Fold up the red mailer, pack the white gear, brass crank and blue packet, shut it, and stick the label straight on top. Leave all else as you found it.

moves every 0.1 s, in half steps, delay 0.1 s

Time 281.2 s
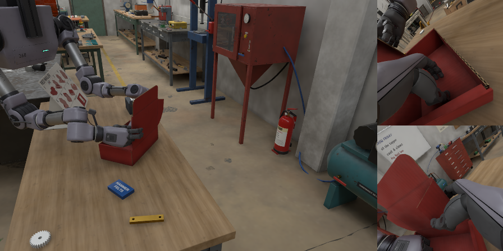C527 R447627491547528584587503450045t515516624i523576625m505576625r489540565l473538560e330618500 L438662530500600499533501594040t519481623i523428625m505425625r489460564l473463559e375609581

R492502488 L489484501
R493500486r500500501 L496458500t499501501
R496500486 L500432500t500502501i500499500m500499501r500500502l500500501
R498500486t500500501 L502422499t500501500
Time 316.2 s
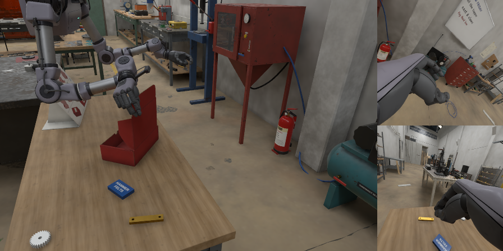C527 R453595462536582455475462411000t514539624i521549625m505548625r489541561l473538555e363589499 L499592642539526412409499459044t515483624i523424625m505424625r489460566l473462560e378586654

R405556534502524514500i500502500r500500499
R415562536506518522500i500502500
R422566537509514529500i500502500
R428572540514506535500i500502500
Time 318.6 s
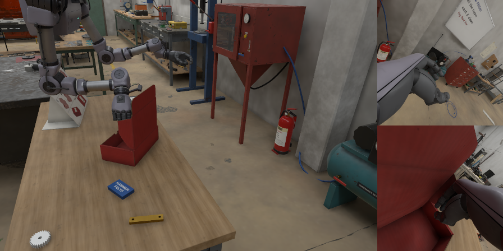C527 R438623497500598482520482404014t514532624i522561626m505559625r489540566l473537559e353591533 L499592642539526412409499459044t515483624i523424625m505424625r489460566l473462560e378586654

R502402453467512500500t501500501
R505406449465512501500i500499500
R514410445464508499500t500501500m500501500
R526416442466504498500t500501500i500499500
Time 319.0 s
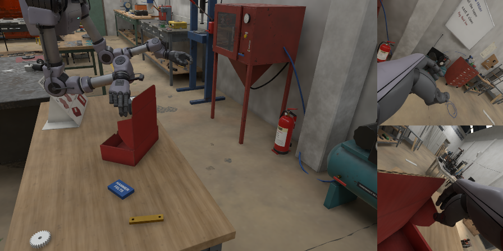C527 R439603486498592460512461409016t515531624i522563625m505561625r489540566l473537559e360592527 L498592642539526412409499459044t515483624i523424625m505424625r489460566l473462560e378586654

R538426440468498497500t500501500i500499500
R553436440472492498500i500499500
R568454442483486497500
R578468441491480495500
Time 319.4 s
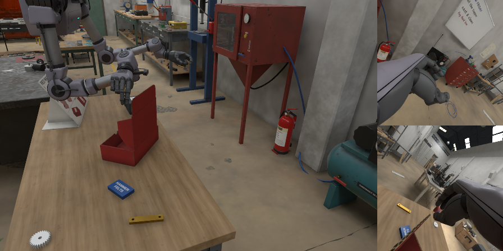C527 R448588473500582442514443419015t515532624i522562625m505562625r489540566l473537559e370592513 L499592642539526412409499459044t515483624i523424625m505424625r489460566l473462560e378586654

R585482440498478496500
R589496440505476497500
R590508438511476499500
R585520436512476501500
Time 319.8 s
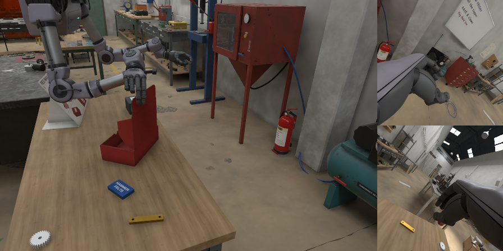C527 R466585460511582443525443422015t515532624i522562625m505562625r489540566l473537559e379587497 L499592642539526412409499459044t515483624i523424625m505424625r489460566l473462560e378586654

R575534429515478504500
R564544424519484507500
R550556419522488509500
R535562415525492510500
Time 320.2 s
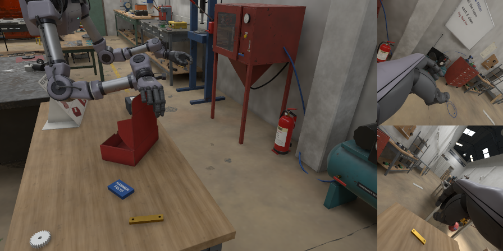C527 R481592445514588454537453420015t515532624i522562625m505562625r489540566l473537559e386580483 L499592642539526412409499459044t515483624i523424625m505424625r489460566l473462560e378586654

R517568415525498510500
R501570413524502509500
R489572415524506509500
R476572412526510508500
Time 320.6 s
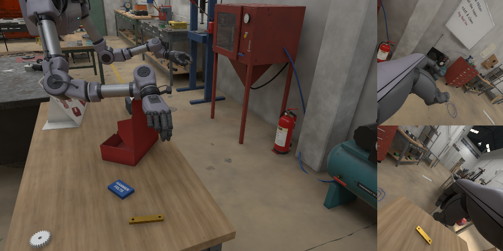C527 R483606428508595470541469414015t515532624i522562625m505562625r489540566l473537559e388573473 L499592642539526412409499459044t515483624i523424625m505424625r489460566l473462560e378586654

R468566413525514506500
R461558417524516504500
R461548426521516501500
R463538436517514499500
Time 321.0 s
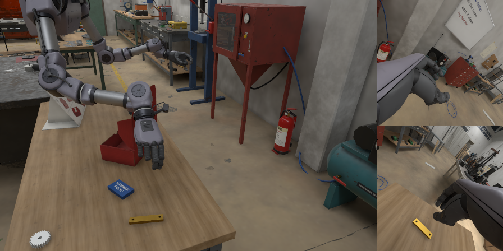C527 R476619411502599487533487407015t515532624i522562625m505562625r489540566l473537559e389567467 L499592642539526412409499459044t515483624i523424625m505424625r489460566l473462560e378586654

R477522460510510498500
R487510482
hold
hold
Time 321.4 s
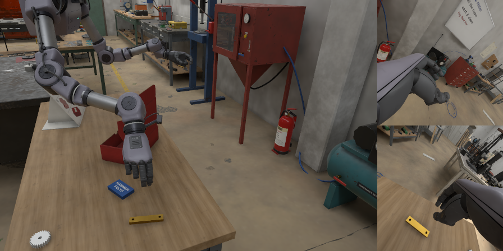C527 R472623404503600493527492404015t515532624i522562625m505562625r489540566l473537559e389565465 L499592642539526412409499459044t515483624i523424625m505424625r489460566l473462560e378586654

hold
R500506500 L500506500
R501518502e503518501 L500518500e500518500
R501534502e503536501 L500534500e500536500
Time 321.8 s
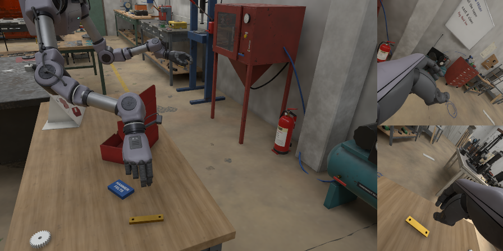C527 R472624404502600493527492404015t515532624i522562625m505562625r489540566l473537559e389567465 L499593642539526412409499459044t515483624i523424625m505424625r489460566l473462560e378587654

R500548500e504548503 L500550500e500546500
R500554500e505548506 L500554500e500544500
R500548500e504544505 L500548500e500542500
R500542500e501542502 L500542500e500542500
